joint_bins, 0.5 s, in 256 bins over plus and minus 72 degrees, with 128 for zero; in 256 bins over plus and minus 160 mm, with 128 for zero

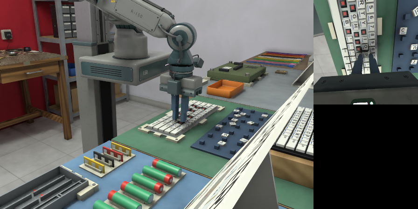R joints -93 -71 -112 108 -76 64 -69, 433 -315 37, 0 1 -100, 99 -12 0, 16. Torso joints 523. Base. Camera 712 -971 324, -45 83 -33, 88 48 1

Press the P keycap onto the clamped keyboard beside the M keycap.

127 129 125 128 129 125 127 19 129 128 128 128
